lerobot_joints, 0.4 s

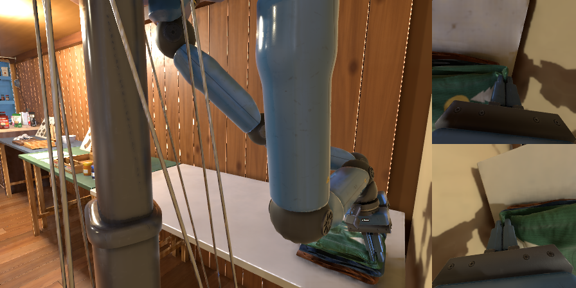R joints -15 2 94 -17 -91 -8, 475 -177 84, 16 -25 -95, -34 89 -29, 7. L joints -28 39 37 18 -60 -138, 603 -124 82, 14 -37 -92, 33 -86 39, 6. Torso joints 794. Base. Camera -183 -459 482, 50 85 -17, 86 -50 0
{"right_j1.pos": -14.8, "right_j2.pos": 2.5, "right_j3.pos": 94.1, "right_j4.pos": -16.6, "right_j5.pos": -91.3, "right_j6.pos": -8.0, "right_grip.pos": 7, "left_j1.pos": -27.5, "left_j2.pos": 39.0, "left_j3.pos": 37.1, "left_j4.pos": 17.9, "left_j5.pos": -59.8, "left_j6.pos": -138.3, "left_grip.pos": 7, "t1.pos": 793.7, "forward.pos": 0.0, "left.pos": 0.0, "turn_left.pos": 0.0}

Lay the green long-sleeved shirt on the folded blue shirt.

{"right_j1.pos": -14.7, "right_j2.pos": 2.8, "right_j3.pos": 92.2, "right_j4.pos": -17.5, "right_j5.pos": -90.0, "right_j6.pos": -7.8, "right_grip.pos": 4, "left_j1.pos": -27.6, "left_j2.pos": 41.0, "left_j3.pos": 32.1, "left_j4.pos": 18.7, "left_j5.pos": -56.4, "left_j6.pos": -139.5, "left_grip.pos": 4, "t1.pos": 793.2, "forward.pos": 0.1, "left.pos": -0.1, "turn_left.pos": 0.0}
